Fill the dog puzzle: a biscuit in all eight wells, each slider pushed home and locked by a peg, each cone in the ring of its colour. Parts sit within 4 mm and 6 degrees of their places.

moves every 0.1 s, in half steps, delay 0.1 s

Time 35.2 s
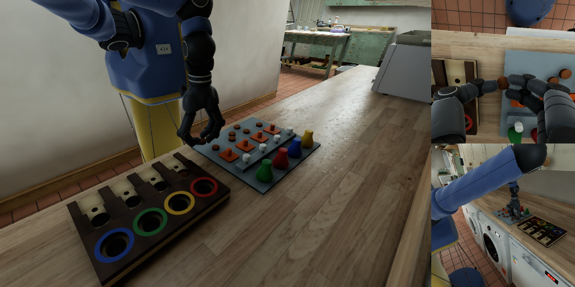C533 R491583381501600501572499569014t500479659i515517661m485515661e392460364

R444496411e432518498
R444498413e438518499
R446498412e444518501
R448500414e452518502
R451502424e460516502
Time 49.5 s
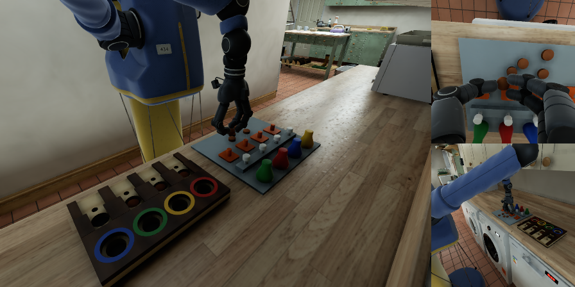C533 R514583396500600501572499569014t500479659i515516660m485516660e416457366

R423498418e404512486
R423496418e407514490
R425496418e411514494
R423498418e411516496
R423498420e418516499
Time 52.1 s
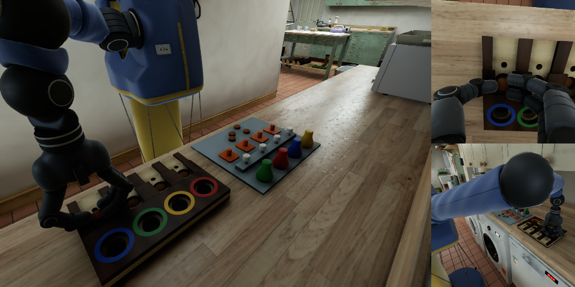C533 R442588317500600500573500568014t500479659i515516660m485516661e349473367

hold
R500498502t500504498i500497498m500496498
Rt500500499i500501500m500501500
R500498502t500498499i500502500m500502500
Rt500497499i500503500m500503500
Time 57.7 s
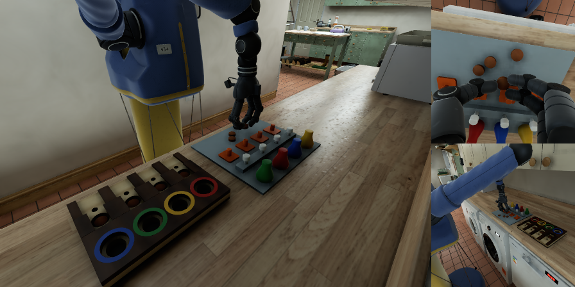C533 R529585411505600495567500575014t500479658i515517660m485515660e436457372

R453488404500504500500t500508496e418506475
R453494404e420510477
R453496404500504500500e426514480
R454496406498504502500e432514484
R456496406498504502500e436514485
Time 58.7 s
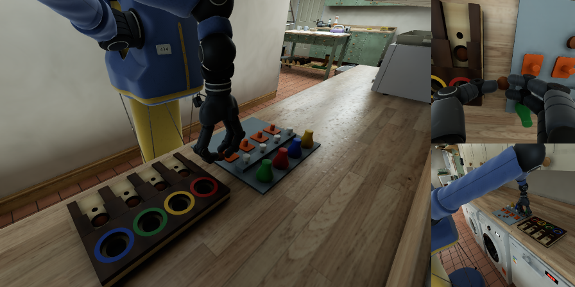C533 R505583360505600496571499570014t500479659i515517660m485515660e399460364

R461502419498502500500e463518493
R468504433e475516494
R476510450498502500500e485516493
R483514467
R491514485
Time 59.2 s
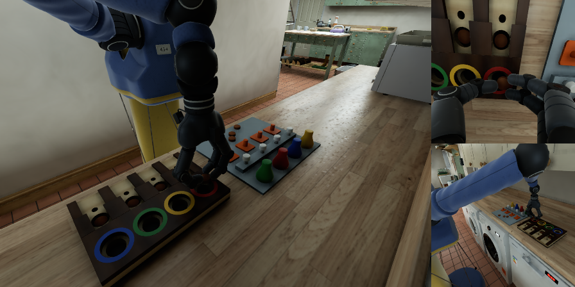C533 R496585341505600495572499569014t500479659i515517660m485515660e390463362

R498510498
Ri500492496m500494498
R502498504
hold
hold
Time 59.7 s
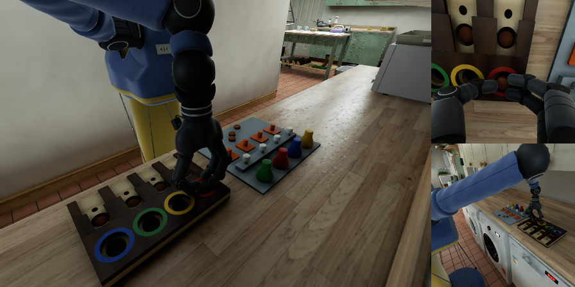C533 R496588339505600495572500569014t500479659i515517660m485515661e389465362

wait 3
R498498504t500504498i500496498m500497498
R498500504t500500499i500499500m500499500
R500500502t500498500i500502500m500502500
Rt500497500i500503500m500503500
R500488504t500496500i500505500m500505500
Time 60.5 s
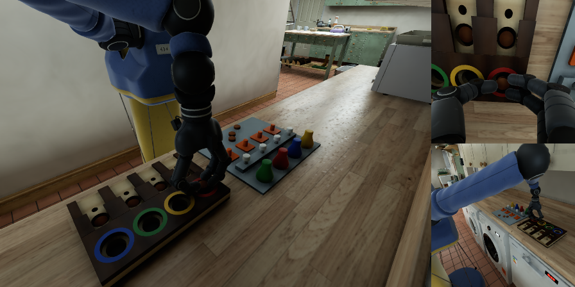C533 R496588339505600495572500569016t500478658i515518660m485515661e389465361

R501478510t500491501i500510500m500513500
R509474533t500494500
R519478561m500508500e517484507
R530484586500500502500
R535490601m500501499
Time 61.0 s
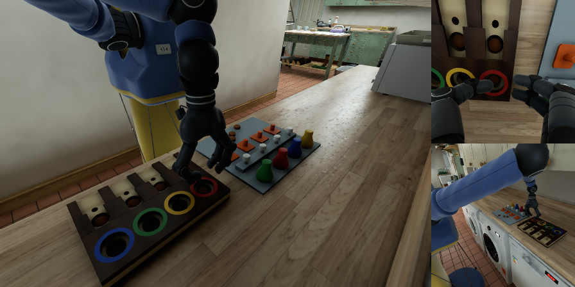C533 R498584347505600495572500569035t500470658i515528660m485528661e390462363

R536494609m500500499
R534496609e543492504
R536498611e549490506
R536498611e555490507
R536498609
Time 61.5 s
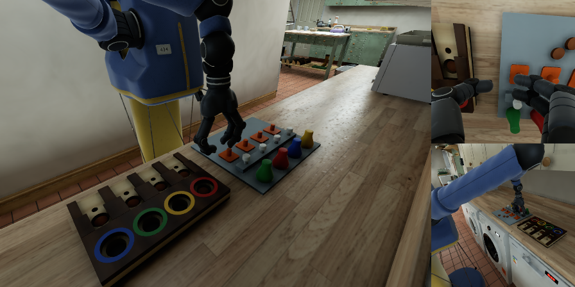C533 R508583375505600494572501569035t500470658i515528660m485528660e401459364

R536496611
R536498611e563494511
R536498609e570490516
R538498607500500500500e574492518
R536502607e576498517
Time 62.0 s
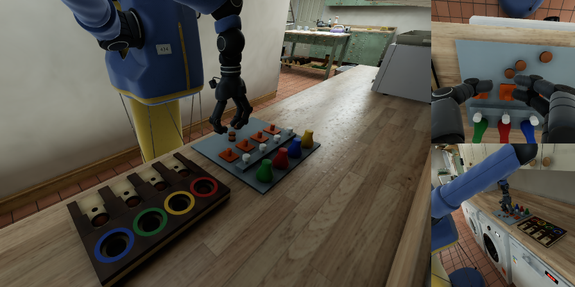C533 R517583404505600495572500569035t500470658i515528660m485528660e419455368

R533508600e574504518
R528516588e568510516
R522526564e555518509
R514532541e538524501
R506526520
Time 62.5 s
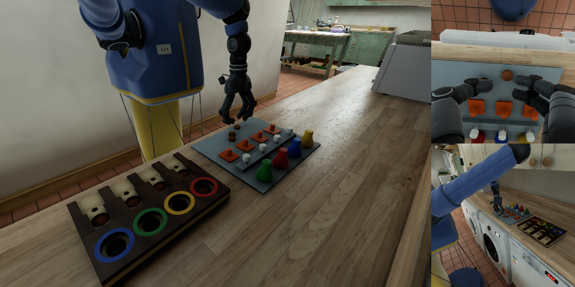C533 R524588425504600494573501569035t500470658i515528660m485528660e439455373

R501516508
R500506502
hold
R500498504
hold
hold
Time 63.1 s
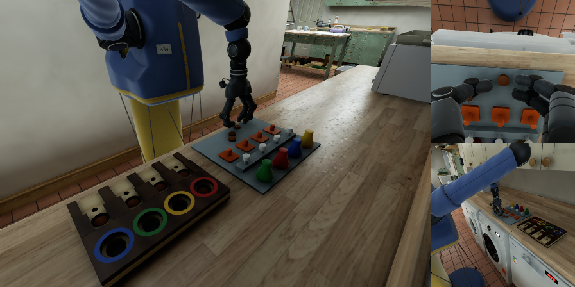C533 R525591427505600495572500569035t500470658i515528660m485528660e442458373

hold
R498506502t500505500i500495500m500495500
R498514504
R500514504i500495500m500495500
R500510502t500503500i500495499m500495500
Ri500495500m500495500
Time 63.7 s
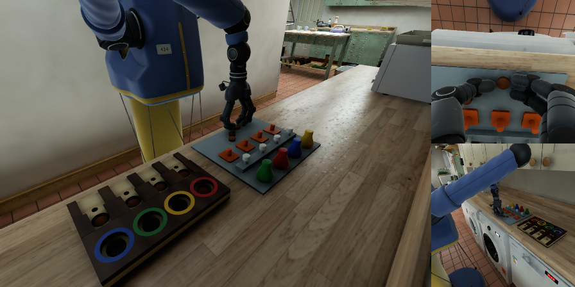C533 R525594427505600495572500569026t500475658i515523660m485523660e443460372

Rt500503500i500495500m500495500
Rt500503500i500495500m500495500
Rt500504500i500495500m500495500
Rt500504500i500495500m500495500
R500496504t500499500i500499500m500499500
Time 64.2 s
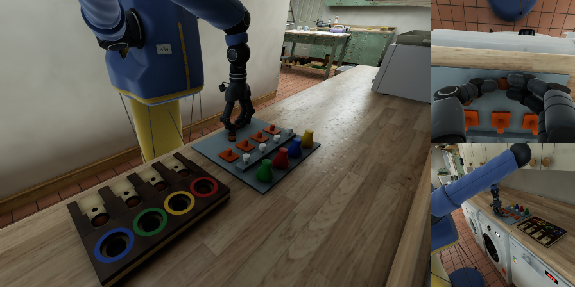C533 R524594427505600495572500569015t500479659i515517660m485516660e443460372

R500482502t500502498i500498498m500498498
R497466494t500505497i500496497m500496497
R485452471t500508496i500495497m500495497e451472496
R473448446e427474488
R463458419t500509496i500493497m500493497e410486480
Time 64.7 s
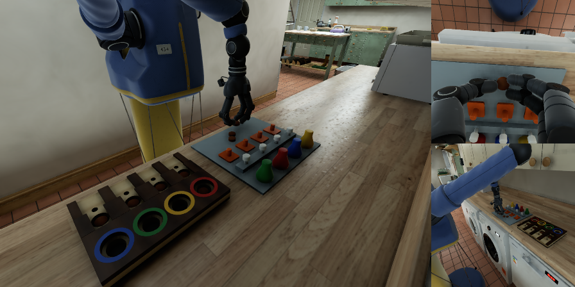C533 R523587423505600495572500569014t500479659i515516660m485516660e438457372

R457476401e405502474
R457490395e409512474
R457496397e416516477
R457498397e416516479
R457496397e422514485
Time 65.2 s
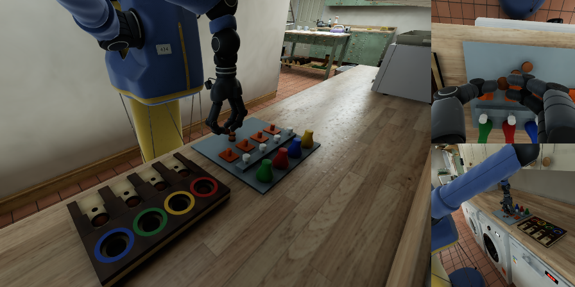C533 R511583396505600496572500569014t500479659i515516660m485515660e414456367

R455496396e423516487
R455498396e427518488
R455498396e433520490
R455496398e441516493
R455496398e445516495
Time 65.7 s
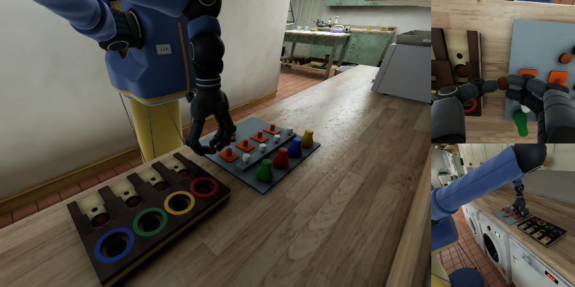C533 R500583367505600495572500569014t500479659i515516660m485515660e394460364

R455498396500500500500e451516496
R457498397e457516496
R459498399e466516497
R460500407e474518496
R465504417e480518496
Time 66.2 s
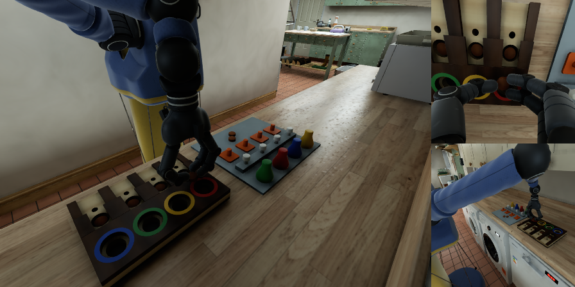C533 R488583340505600496572499569014t500479659i515516660m485516660e382463363

R472508438e490516495
R483512461
R492512483
R500512496e497524490
Re497524490
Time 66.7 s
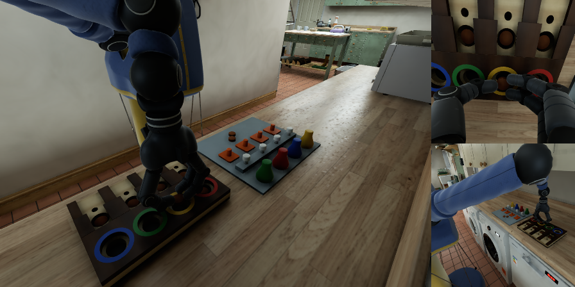C533 R482587327505600496572499569014t500479659i515516660m485516660e378467362

hold
hold
hold
hold
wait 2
R500500502t500505497i500497499m500497499
